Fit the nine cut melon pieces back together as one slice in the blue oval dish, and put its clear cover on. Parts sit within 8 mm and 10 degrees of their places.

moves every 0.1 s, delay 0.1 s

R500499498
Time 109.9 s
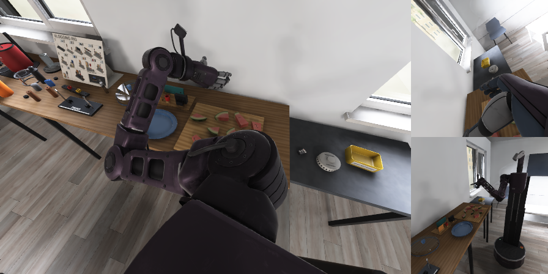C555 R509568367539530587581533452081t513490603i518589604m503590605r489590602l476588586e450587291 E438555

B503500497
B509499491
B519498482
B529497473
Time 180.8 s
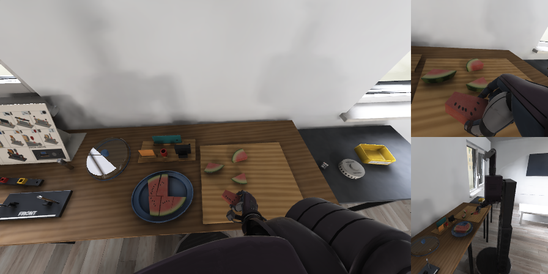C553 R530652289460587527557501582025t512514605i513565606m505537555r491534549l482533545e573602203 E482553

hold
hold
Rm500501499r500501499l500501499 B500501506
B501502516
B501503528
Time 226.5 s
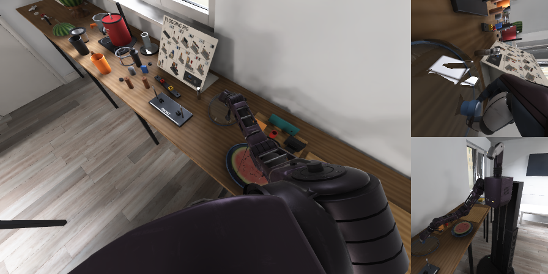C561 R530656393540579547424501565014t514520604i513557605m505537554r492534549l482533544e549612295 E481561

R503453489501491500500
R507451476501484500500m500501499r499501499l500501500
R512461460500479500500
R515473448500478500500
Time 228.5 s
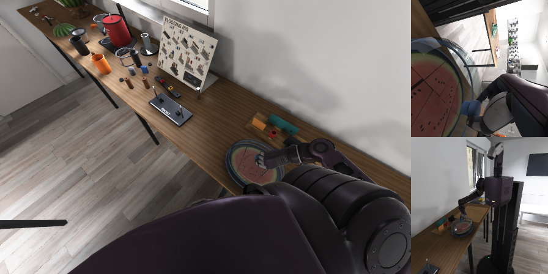C561 R555641304465578552417500444015t513520604i513557605m505538553r491536547l482535542e602586235 E481561

hold
hold
hold
hold
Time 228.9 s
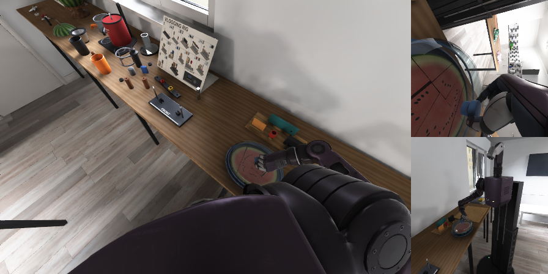C561 R555644303464579550419500441015t513520604i513557605m505538553r491536547l482535542e602587236 E481561

R499500501
R499500502
hold
hold
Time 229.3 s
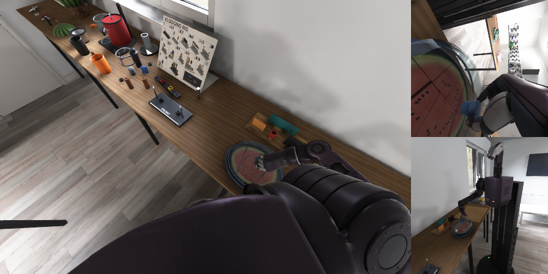C561 R556644303464579550419500441015t513520604i513557605m505538553r491536547l482535542e602587236 E481561

hold
R499508500
R499516500
R499516501
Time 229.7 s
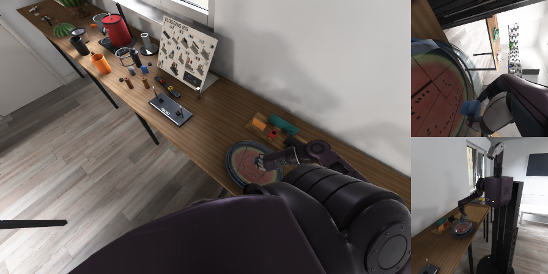C561 R556645303464579550419500441015t513520604i513557605m505538553r491536547l482535542e602587237 E481561

R498510501
R498507500
R499505500
R499504500
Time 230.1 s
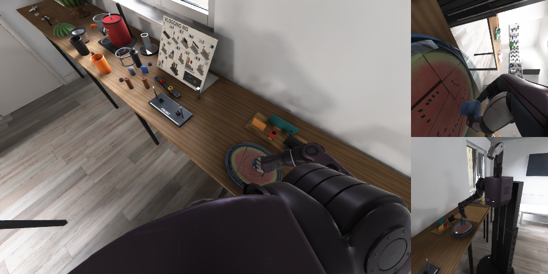C561 R555651303464579550419500441015t513520604i513557605m505538553r491536547l482535542e600590237 E481561

hold
R499501500
hold
hold
R499500500t500515496i502485496
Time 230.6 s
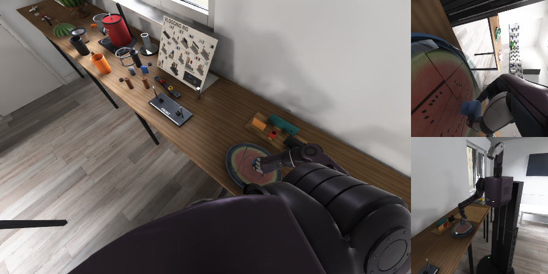C561 R555652303464579550419500442016t512520604i513558605m505538553r491536547l482535542e600591238 E481561

Rt500505499i501495499
Rt500499500i500501500
Rt500497500i500503500
Rt500495500i500505500
Rt500488500i500512500m500499504r500498502l500499503
Rt500491500i500509500m500498506r500497503
Rt500495500i500505500m500498506r500500504l501498505
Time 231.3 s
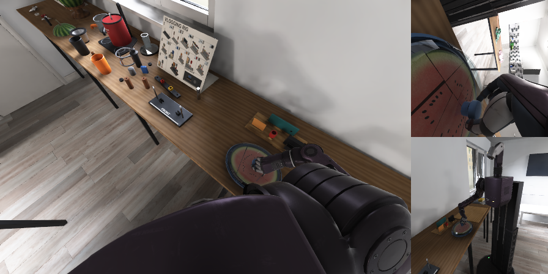C561 R555652303464579550419500442025t512514605i513565606m505538553r491536547l482535543e600591238 E481561

Rm500500505r500500503l500499502
Rm500500504r500500502l501498503
Rr500500502
Rr500500502l501499502
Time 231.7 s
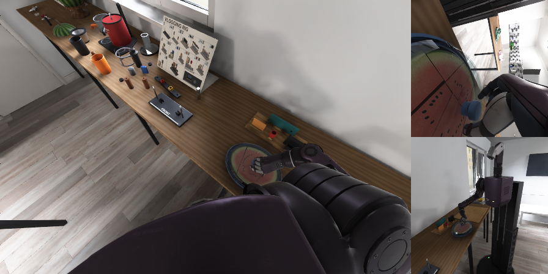C561 R555652303464579550419500442032t512509605i513570605m505536561r492534552l482533547e600591238 E481561

R499497500t501494500i500506500
R499483500t501492500i500508500r500500502
R500467499l500501501e511481496
R507454498t500497500
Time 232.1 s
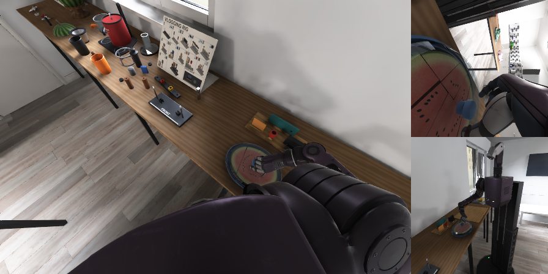C561 R556647303464579550419500442040t513503605i513576606m505536562r492534554l482532549e601589237 E481561

R515449495r500500501
R530461489
R543476484
R544490484
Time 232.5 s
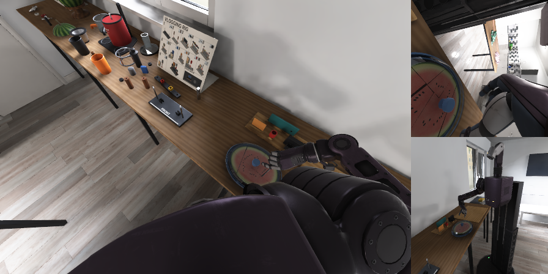C561 R565630300464579550419500441043t513501605i513577606m505536562r492534555l482533550e605579232 E481561

R534497488
R518500494
hold
hold
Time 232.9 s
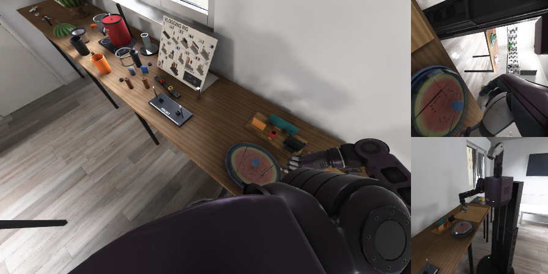C561 R577629296464578550419500442043t513501605i513577606m505536562r492534555l482533550e604577226 E481561

hold
hold
hold
hold
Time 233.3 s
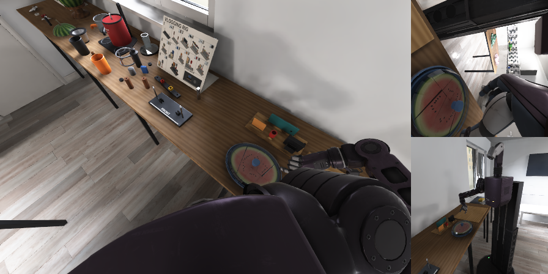C561 R577629296464579550419500442043t513501605i513577606m505536562r492534555l482533550e604577226 E481561

hold
hold
hold
hold
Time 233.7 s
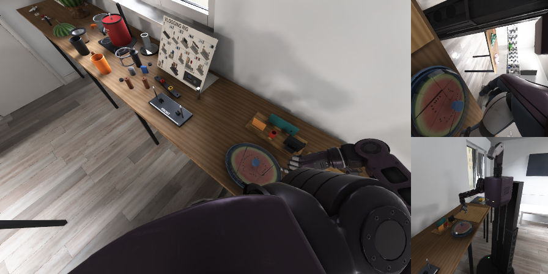C561 R577629296464579550419500442043t513501605i513577606m505536562r492534555l482533550e604577226 E481561

done
